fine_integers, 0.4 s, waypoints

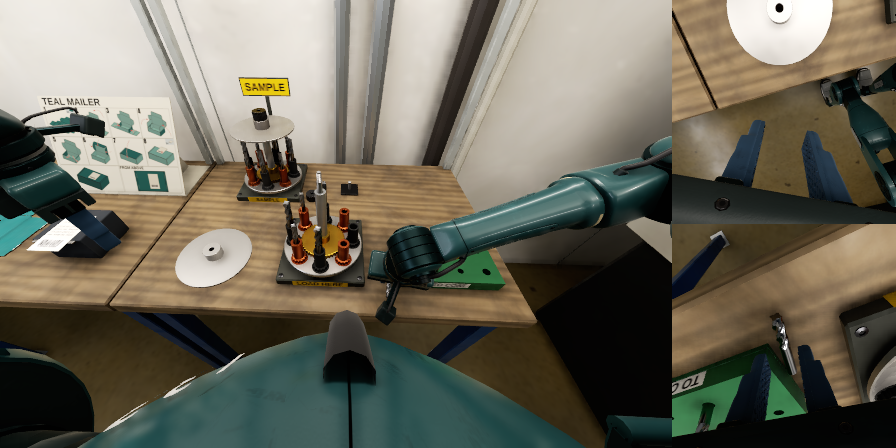R 370 -111 42, 34 -7 -94, 19 98 -1, 27. L 317 371 231, 1 -1 -100, -50 -87 0, 36. Base. Camera 106 4 488, 69 3 -72, 4 -100 0
37037,-11110,4164,2618,27724,-548,2683,31719,37122,23149,30322,-8082,119,3575,0,0,0

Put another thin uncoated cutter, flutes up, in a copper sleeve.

37170,-11212,1959,2668,27840,-402,2600,31960,37109,23052,30317,-8081,68,3575,-11,0,0
